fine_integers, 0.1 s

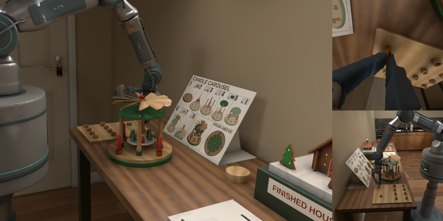R 651 68 45, 7 33 -94, -98 20 0, 4. Base. Camera -234 -1080 481, 64 72 -25, 75 -66 5
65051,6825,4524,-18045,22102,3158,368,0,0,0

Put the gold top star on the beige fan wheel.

65069,6688,6058,-18046,22106,3162,0,10,-4,0
